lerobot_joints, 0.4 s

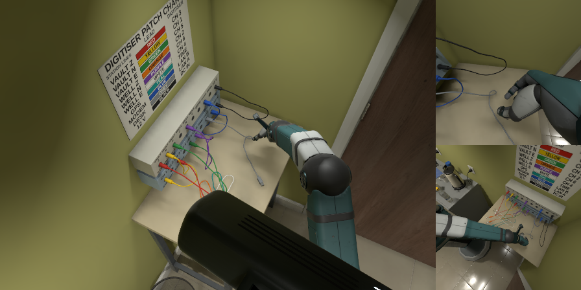R joints -33 45 88 12 63, 610 404 1000, -10 58 -81, 92 -25 -29, 12, tips 15 28 124, 15 66 125, 6 44 75. Torso joints 713. Base. Camera -100 179 2004, 49 29 -82, 45 -89 -4
{"j1.pos": -33.2, "j2.pos": 45.0, "j3.pos": 88.2, "j4.pos": 12.3, "j5.pos": 63.4, "grip.pos": 12, "thumb_x.pos": 15.2, "thumb_y.pos": 28.1, "thumb_z.pos": 124.4, "index_x.pos": 15.3, "index_y.pos": 65.6, "index_z.pos": 125.0, "middle_x.pos": 5.8, "middle_y.pos": 43.9, "middle_z.pos": 74.5, "t1.pos": 712.6, "forward.pos": 0.0, "left.pos": 0.0, "turn_left.pos": 0.0}

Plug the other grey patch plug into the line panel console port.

{"j1.pos": -30.0, "j2.pos": 47.4, "j3.pos": 81.5, "j4.pos": 28.3, "j5.pos": 57.8, "grip.pos": 12, "thumb_x.pos": 15.2, "thumb_y.pos": 28.1, "thumb_z.pos": 124.4, "index_x.pos": 14.7, "index_y.pos": 66.4, "index_z.pos": 125.0, "middle_x.pos": 5.7, "middle_y.pos": 43.8, "middle_z.pos": 74.5, "t1.pos": 712.7, "forward.pos": 0.0, "left.pos": 0.0, "turn_left.pos": 0.0}
